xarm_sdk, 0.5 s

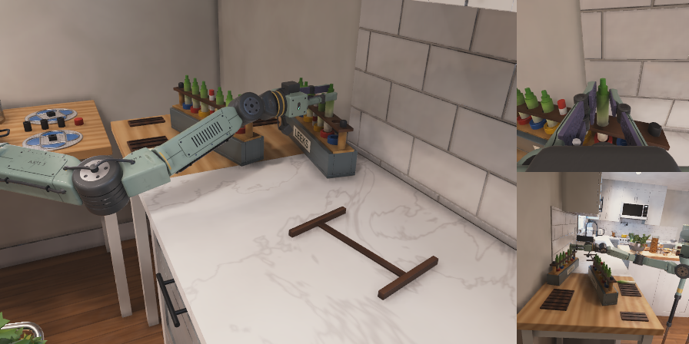R 1075 -151 193, 99 12 0, 12 -99 -1, 21. Base. Camera 447 -1090 512, 38 82 -44, 91 -42 1
arm.set_servo_cartesian([1075.4, -151.2, 193.0, -121.7, -89.6, -51.3])
arm.set_gripper_position(150)
base.move(0.0, 0.0, 0.0)

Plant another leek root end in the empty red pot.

arm.set_servo_cartesian([1075.7, -151.4, 157.6, -124.4, -89.6, -48.7])
arm.set_gripper_position(135)
base.move(0.2, 0.1, 0.0)
